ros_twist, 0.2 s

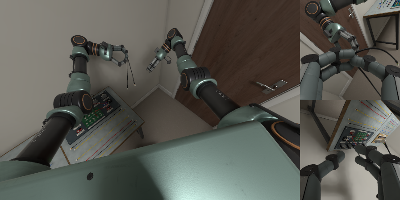R 642 -130 329, -18 68 -71, -81 30 50, 17, tips 0 -18 145, 12 17 146, -12 16 147. L 639 -4 441, -16 -94 -31, -82 30 -48, 0, tips 0 8 129, 12 -1 130, -12 0 130. Base. Camera 123 -15 812, 49 -11 -86, -22 -98 0

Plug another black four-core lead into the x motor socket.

right_twist: {linear: {x: 0.000, y: 0.000, z: 0.000}, angular: {x: 0.00, y: 0.00, z: 0.00}}
right_gripper: {position: 0.017}
right_thumb: {thumb_x: 0.000, thumb_y: 0.000, thumb_z: 0.000}
right_index: {index_x: 0.000, index_y: 0.000, index_z: 0.000}
right_middle: {middle_x: 0.000, middle_y: 0.000, middle_z: 0.000}
left_twist: {linear: {x: -0.021, y: -0.177, z: 0.138}, angular: {x: -0.18, y: -0.33, z: -0.40}}
left_gripper: {position: 0.000}
left_thumb: {thumb_x: 0.000, thumb_y: 0.000, thumb_z: 0.000}
left_index: {index_x: 0.000, index_y: 0.000, index_z: 0.000}
left_middle: {middle_x: 0.000, middle_y: 0.000, middle_z: 0.000}
cmd_vel: {linear: {x: 0.000, y: 0.000}, angular: {z: 0.00}}
